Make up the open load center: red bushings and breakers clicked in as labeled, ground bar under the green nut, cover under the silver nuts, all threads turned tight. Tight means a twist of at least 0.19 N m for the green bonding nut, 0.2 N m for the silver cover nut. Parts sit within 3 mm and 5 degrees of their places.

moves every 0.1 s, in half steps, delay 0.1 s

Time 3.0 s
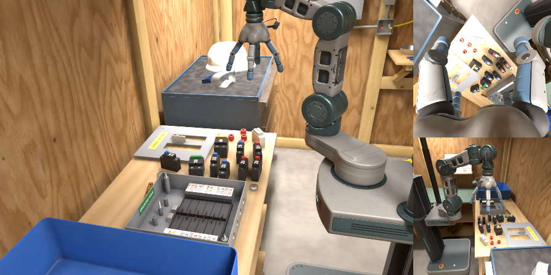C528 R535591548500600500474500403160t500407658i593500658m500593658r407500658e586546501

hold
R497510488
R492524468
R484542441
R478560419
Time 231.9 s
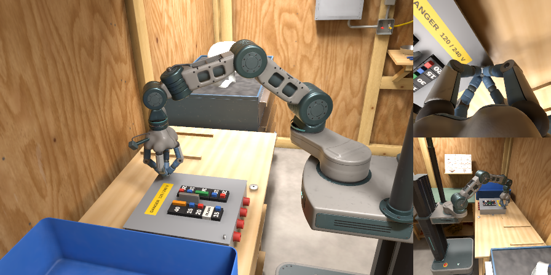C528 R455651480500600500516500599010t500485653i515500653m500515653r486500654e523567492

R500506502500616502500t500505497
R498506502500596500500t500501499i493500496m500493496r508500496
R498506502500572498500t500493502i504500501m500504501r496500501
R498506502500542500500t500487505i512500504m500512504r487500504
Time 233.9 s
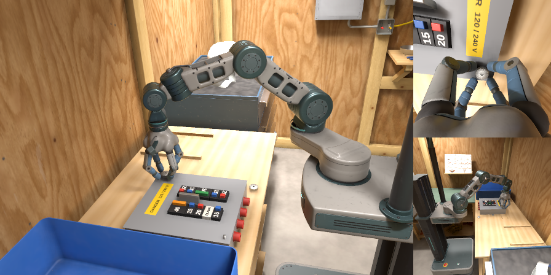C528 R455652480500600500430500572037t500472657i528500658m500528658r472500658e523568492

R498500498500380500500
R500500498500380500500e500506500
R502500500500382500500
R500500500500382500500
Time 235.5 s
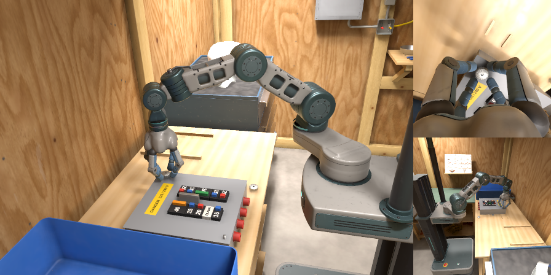C528 R455652480500600500593500462036t500472657i527500658m500527658r473500658e523570492

R500500500500486502500t500506500i494500500m500494500r501500500
R500500500500542500500t500504497i492500496m500493496r508500496
R500502500500584500500t500510494i483500490m500484491r517500490e500506500
R500502500500608500500t500515491i476500485m500476486r526500485
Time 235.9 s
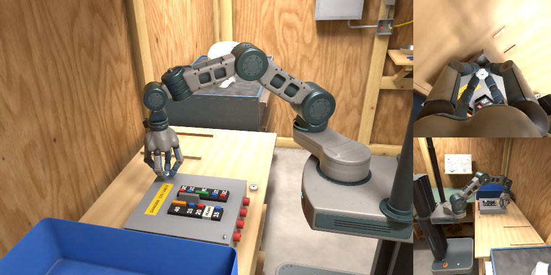C528 R455652480500600500597500476024t500479659i521500659m500522659r477500659e523569492

R500500500500618500500t500516492i474500485m500475486r526500485
R500500500500620500500
R500500500500620500500i475500486e498500500
R500500500500620500500
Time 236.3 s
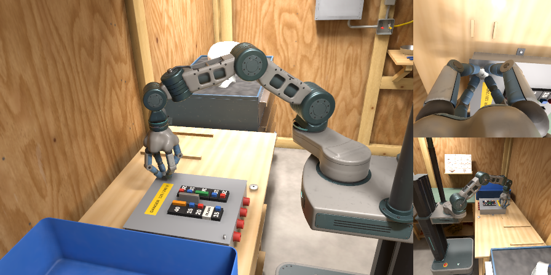C528 R455652480500600500546500411021t500480657i520500658m500521658r479500658e523569492

R498500500500620500500
R498500500500618500500e498502500
R498500500500618500500
R498500500500620500500
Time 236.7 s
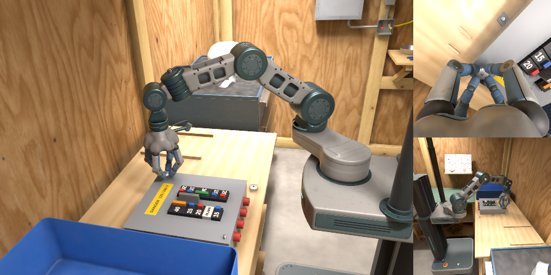C528 R455652480500600500460500408021t500480657i520500658m500521658r479500658e523569492

R498500500500620500500
R498500502500620502500e504500502
R498500502500620502500
R498500502500618500500
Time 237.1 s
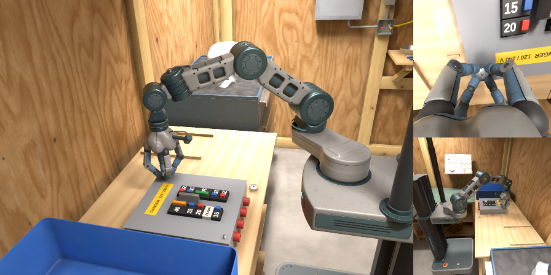C528 R455652480500600500404500473021t500480657i520500658m500521658r479500658e523568492

R498500502500618500500
R500500502500620500500
R500500502500620500500e502500502
R500500502500620500500
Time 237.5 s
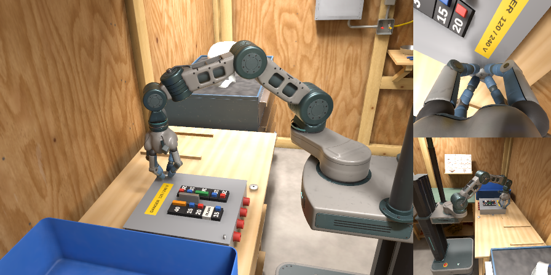C528 R455652479500600500419500558021t500480657i520500658m500521658r479500658e523567492

R500500502500620502500
R500500502500620502500e500498500
R500500502500618500500
R500500502500618500500
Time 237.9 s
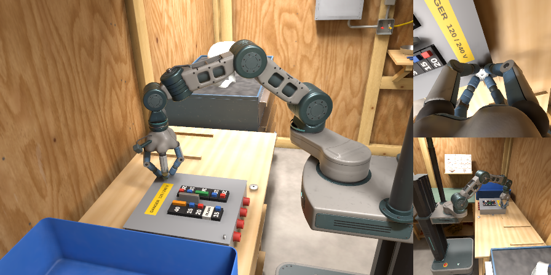C528 R454652480500600500494500600021t500480657i520500658m500521658r479500658e523567492

R500500502500620500500
R500500502500616500500t500511495i481501490m500481490r519501490e502500502
R500500500500598500500t500504498i493500497m500493497r507500497
R500500500500574500500t500499500i501500500m500501500r499500500
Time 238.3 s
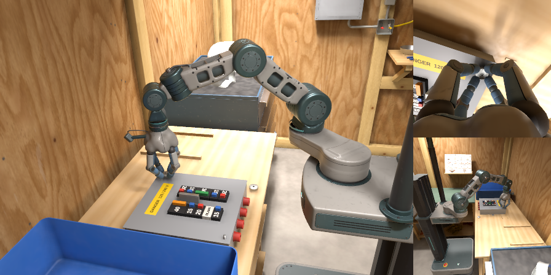C528 R454652480500600500573500568021t500480657i520500658m500521658r479500658e522566492

R500500500500540500500t500497500i503500500m500503500r497500500
Rt500495500i505500500m500505500r495500500
Rt500493500i508500499m500506499r494500499
R500500500500500500500i506500499
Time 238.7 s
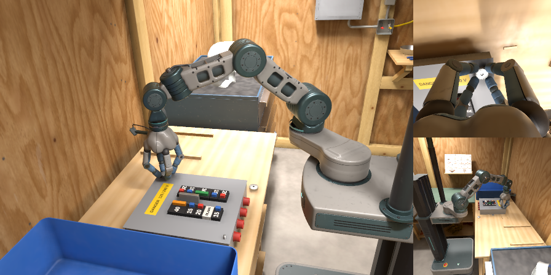C528 R454652480500600500592500539028t500477657i523500658m500524658r476500658e522566492

Rt500497500i503500500m500503500r498500500
R500500500500496500500m500501500
R500500500500472500500
R500498500500444500500
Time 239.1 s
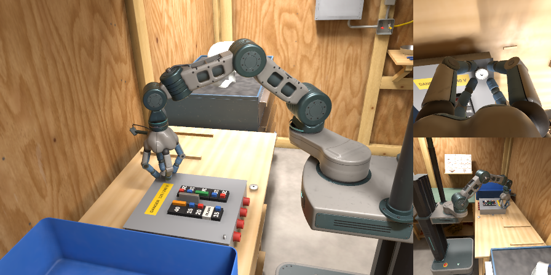C528 R454652480500600500592500540038t500472657i528500658m500528657r472500658e522566492

R502498500500414500500
R502502500500392500500e502508502
R500502498500384500500
R500500500500382500500
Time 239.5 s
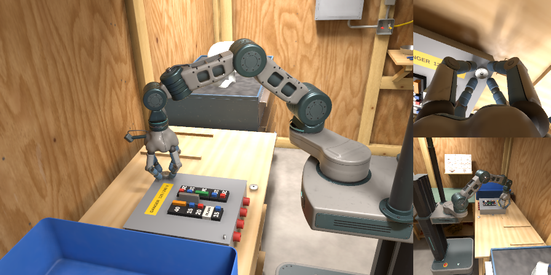C528 R455652480500600500553500585037t500472657i528500658m500528657r472500658e523567492

R500500500500380500500
R500500500500380500500e502508502
R500500500500382500500
R500500500500382500500
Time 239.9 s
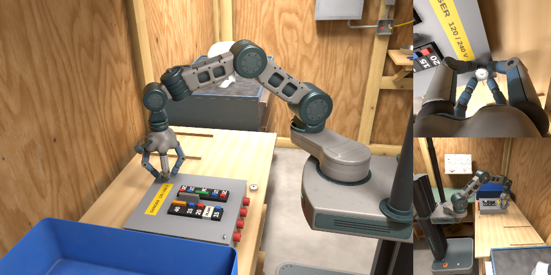C528 R455653480500600500468500595037t500472657i528500658m500528657r472500658e523567492

R500500500500382500500
R500500500500382500500
R500500500500382498500e502508502
R500500500500380498500
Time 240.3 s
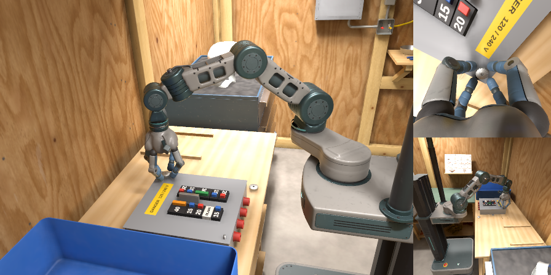C528 R455653480500600500406500535037t500472657i528500658m500528657r472500658e523567492

R500500500500380500500
R498498500500382500500
R500500500500382500500
R500500500500382500500e500504500
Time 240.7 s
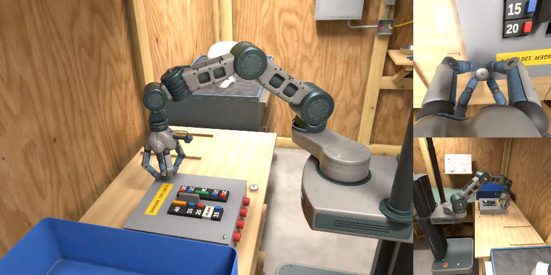C528 R455652480500600500414500449037t500472657i528500658m500528657r472500658e523568492

R500500500500382500500
R500500500500382500500
R500500500500380500500e504506502
R500500500500380500500
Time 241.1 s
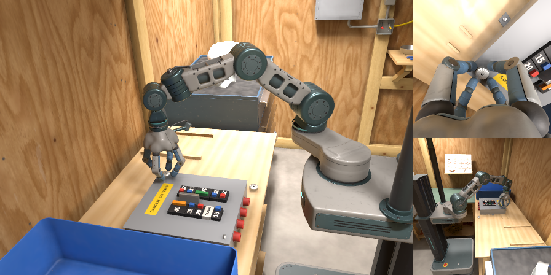C528 R454653480500600500485500401037t500472657i528500658m500528657r472500658e523569492

R502500502500382500500
R500500500500382500500
R500500500500382502500
R500500500500384502500t500505500i493500500m500494500r507500500e502504500
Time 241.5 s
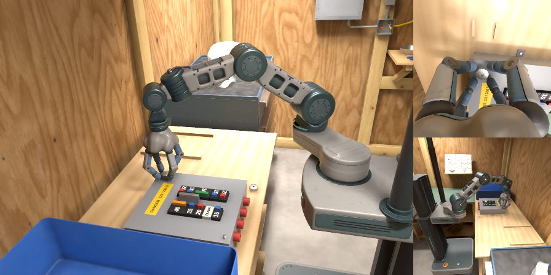C528 R455653480501600500567500426037t500472657i528500658m500528657r472500658e523569492

R500500500500402500500t500512500i487500500m500488500r513500500
R500500500500432500500m500488500
R500498500500488500500t500505500i494500499m500495500r501500499
R500500500500542500500t500503497i492500495m500494496r508500495
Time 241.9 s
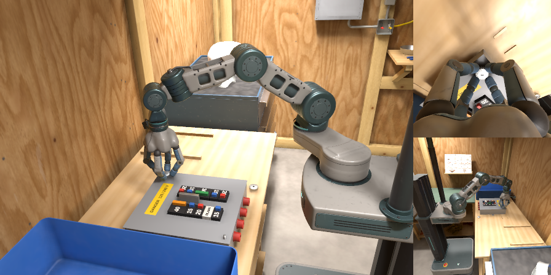C528 R454652480500600500599500488025t500479658i522500659m500523659r478500659e523570492

R500502500500584500500t500509494i483500490m500485491r518500490e500502500
R500502500500608500500t500515492i476500486m500476486r527500486
R500500500500618500500t500515492i475500485m500475486r527500485
R500498500500620500500i475500486m500476487r526500486e500498500
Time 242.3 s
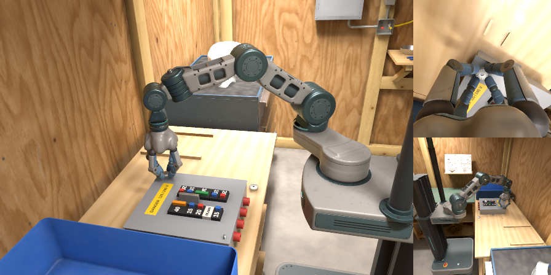C528 R455653480500600500580500439022t500480657i520500658m500521657r479500658e523570492

R500498500500620500500
R500500500500620500500t500513493
R498500500500620500500e500500500
R498500500500618500500
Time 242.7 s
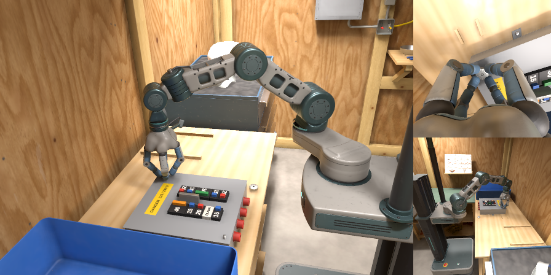C528 R455653480500600500502500400021t500480656i520500658m500521657r479500658e523569492

R498500500500618500500
R498500500500620500500e500500500
R498498500500620500500
R498498502500620500500
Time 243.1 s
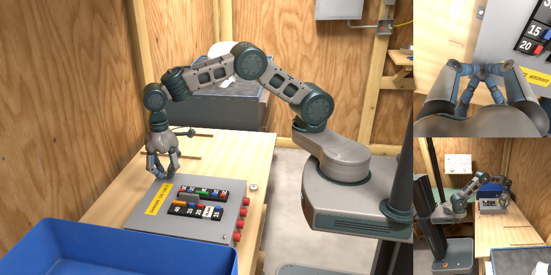C528 R455653480500600500424500435022t500480656i520500658m500521657r479500658e523569492

R498500502500620500500
R498500502500620502500e498500500
R498500502500618502500
R500500502500618500500
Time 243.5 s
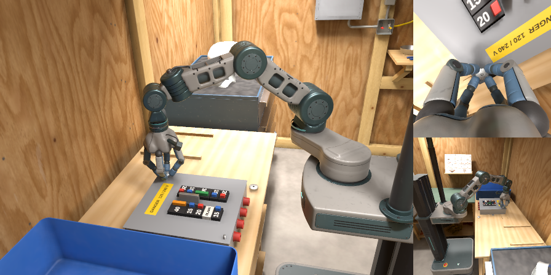C528 R455653480500600500402500519021t500480656i520500658m500521657r479500658e523568492

R500500502500620500500e498500500
R500500502500620500500
R500498502500620502500
R500500502500618502500
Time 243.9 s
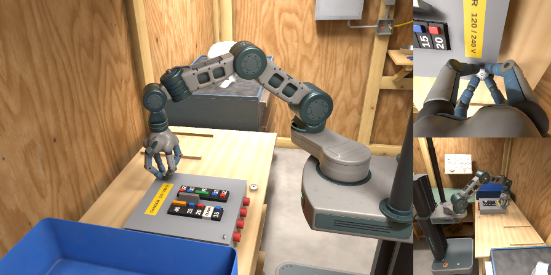C528 R455653480500600500452500588021t500480656i520500658m500521657r479500658e523568492

R500500502500618500500e502500502
R500500502500620500500
R500500502500620500500
R500500502500616500500t500510496i481500490m500482491r519500490
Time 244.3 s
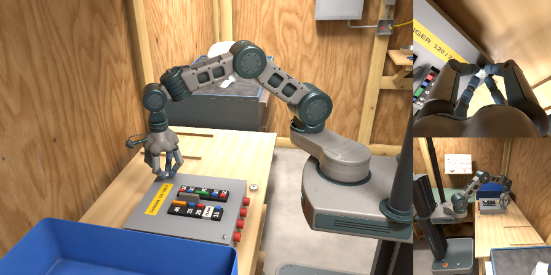C528 R454653480500600500538500592021t500480656i520500657m500521657r479500658e522567491

R500500502500598500500t500503499i493500497m500494497r507500497e502500502
R500500500500574502500t500499500i501500500m500501500r499500500
R502500500500540502500t500497500i503500500m500503500r497500500
Rt500495500i505500500m500505500r495500500
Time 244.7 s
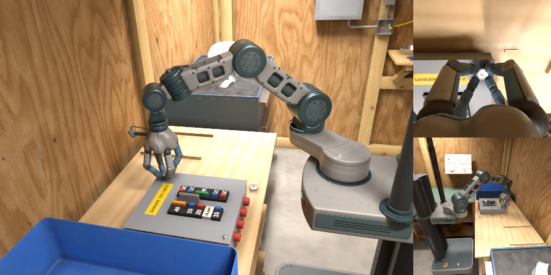C528 R454653480500600500590500544024t500479657i521500658m500522657r478500658e522566492

R500500500t500494500i507500499m500505500r494500499
hold
Ri503500500r498500500
Rt500499501
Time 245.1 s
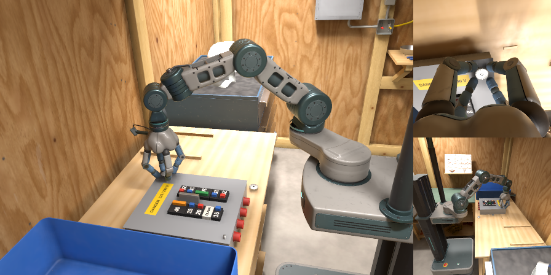C528 R455653480500600500592500538035t500473657i527500657m500527657r472500657e523566492

hold
R500500498
hold
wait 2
R500498500500474498500
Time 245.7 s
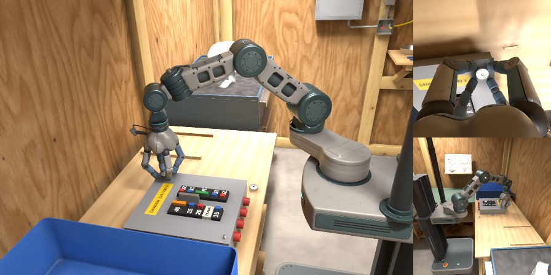C528 R454653480500600500592500539037t500472658i528500658m500528658r472500658e523566491

R500498500500442498500
R500500500500412500500
R500502500500392500500e504506502
R500500500500384500500
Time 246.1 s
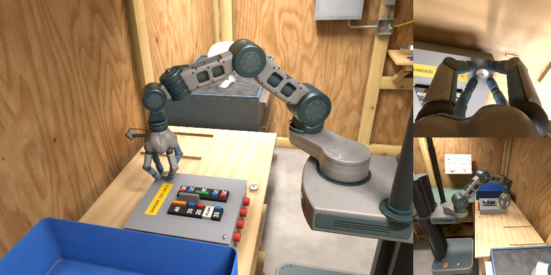C528 R454653480500600500571500571037t500472658i528500658m500528658r472500658e522566491

R500500502500382500500
R500500500500380500500
R500500500500380500500e502506502
R500500500500382500500
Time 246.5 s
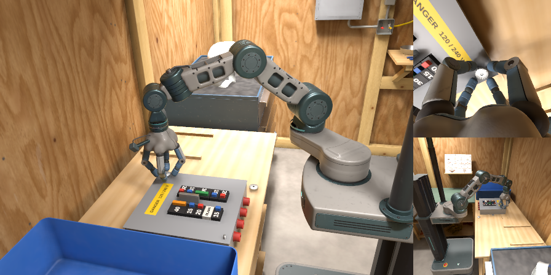C528 R454653480500600500490500600037t500472658i528500658m500528658r472500658e523567492

R502500500500382500500
R500500500500382500500
R500500500500382498500e500508502
R500500500500382498500
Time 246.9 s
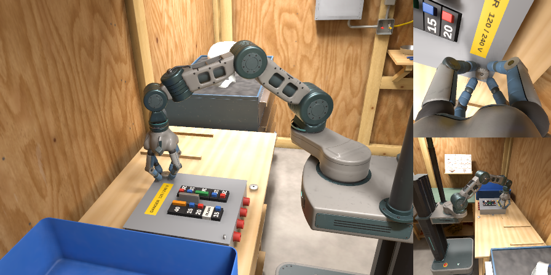C528 R455653480499600500417499555037t500472658i528500658m500528658r472500658e523567492

R500500500500380500500
R498500500500380500500
R500500500500382500500e504506502
R500500500500382500500
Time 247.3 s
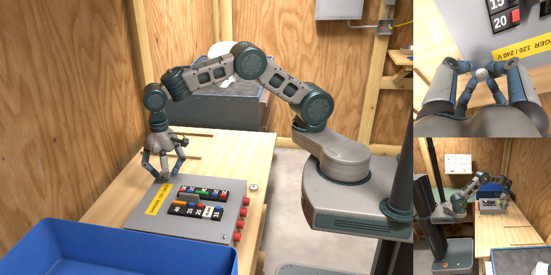C528 R455653480500600500405500470037t500472658i528500658m500528658r472500658e523568492

R500498500500382500500
R500500498500380500500
R500500500502380500500
R502500502502382500500e502504498
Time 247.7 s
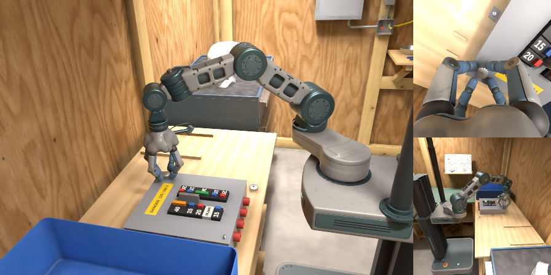C528 R454653479500600500463500407037t500472658i528500658m500528658r472500658e523569492

R500500500500382500500
R500500500500382500500
R500500500500382500500e500504500
R500500498500380500500
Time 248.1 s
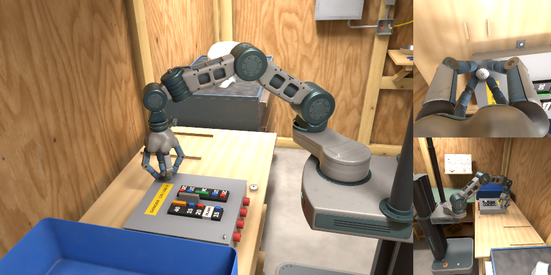C528 R454653480500600500549500413037t500472658i528500658m500528658r472500658e523569492

R500500500500384500500t500507500i494500500m500494500r507500500
R500500500500404500500t500513500i488500500m500488500r513500500
R500500500500432500500t500508500i493500500m500493500r507500500e502508502
R500498500500484500500t500506496i489500495m500490495r511500495
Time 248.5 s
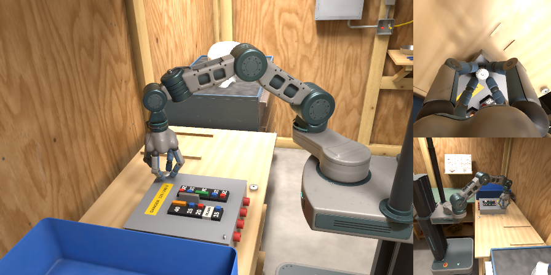C528 R454653480500600500597500477027t500477658i524500658m500524658r477500658e523570492

R500500500500538500500t500514491i477500486m500476486r523500486
R500502500500578500500t500523485i466500476m500465476r534500476
R500498500500600502500i466500477r534500477
R500498500500608500500i467500478
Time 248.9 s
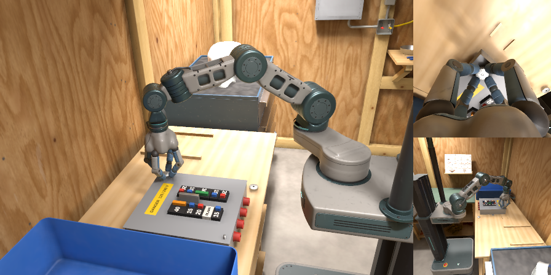C528 R454653480500600500592500460022t500480656i521500657m500521657r480500657e523570492

R500498500500610500500e500500500
R500500500500610500500t500520489
R500500498500608500500
R500506500500608498500t500514492i474500483m500475483r525500483
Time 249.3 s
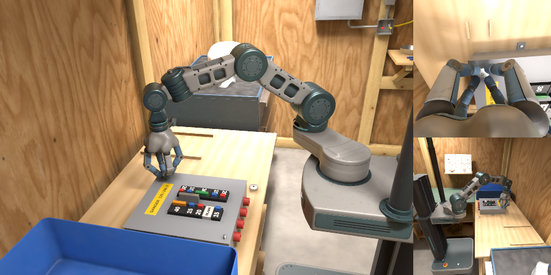C528 R454652480499600500534500406010t500486653i515500654m500515654r486500654e523569492

R500506500500610498500e498504500
R500506500500610500500t500515491i473500482m500474482r526500482
R500506500500608500500
R500506498500608500500
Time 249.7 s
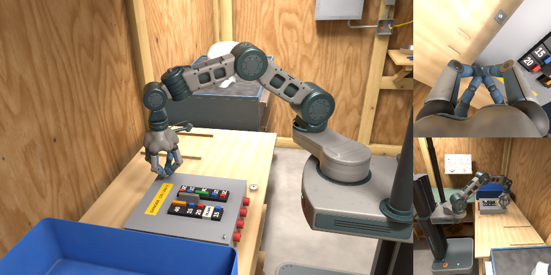C528 R454652480500600500454500411010t500486653i515500654m500515654r486500654e523569492

R500506498500610500500e498502498
R500506498500610500500
R500506498500610500500
R500506498500608500500
